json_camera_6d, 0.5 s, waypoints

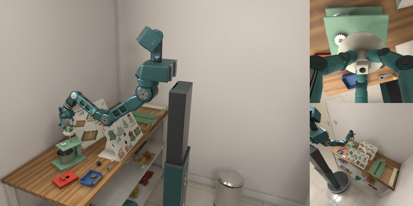R -586 176 1605, -2 93 37, 95 -9 29, 18, tips 0 -16 152, 16 9 152, -15 9 152. Base. Camera 1861, 2 -93 -37
{"arm": {"position": [-0.586, 0.176, 1.605], "rotation": [-0.304, -0.356, 0.884, 0.953, -0.094, 0.289], "gripper": 0.018, "thumb": [0.000, -0.016, 0.152], "index": [0.016, 0.009, 0.152], "middle": [-0.015, 0.009, 0.152]}, "base": [0.000, 0.000, 0.000]}

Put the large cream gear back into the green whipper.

{"arm": {"position": [-0.587, 0.202, 1.613], "rotation": [-0.295, -0.365, 0.883, 0.955, -0.092, 0.281], "gripper": 0.003, "thumb": [0.000, -0.004, 0.146], "index": [-0.001, -0.001, 0.143], "middle": [0.001, 0.000, 0.144]}, "base": [0.000, 0.000, 0.000]}
